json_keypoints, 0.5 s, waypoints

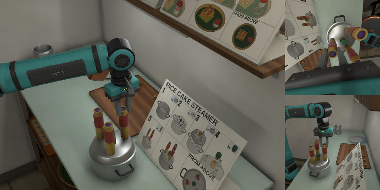R 544 -302 250, 0 0 -100, -99 13 0, 29. Camera -17 -1007 968, 55 59 -59, 73 -68 -1
{"arm": {"points": [544.0, -302.3, 370.5, 568.3, -305.2, 250.5, 519.9, -299.1, 250.4]}}

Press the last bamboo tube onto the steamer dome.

{"arm": {"points": [543.7, -301.6, 354.5, 553.9, -302.8, 234.5, 534.1, -300.3, 234.5]}}
